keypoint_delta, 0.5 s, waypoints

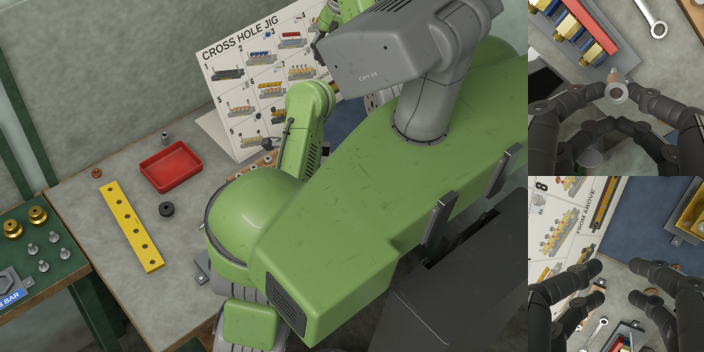R 177 985 1110, 0 100 0, 91 1 -41, 24, tips 18 -20 146, 18 20 147, -18 20 146, -18 -20 147. L 93 1074 808, 0 100 1, 9 -1 100, 16, tips 18 16 146, 18 -16 146, -18 -6 143, -18 7 143. Base. Camera 1210, 1 79 61, 100 -1 0

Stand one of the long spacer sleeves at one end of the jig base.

R499501500505501498497500502i500500500m500500500r500500500 L509505497499499484504499513t500489496i500514495m500505497r500495497 B500500500
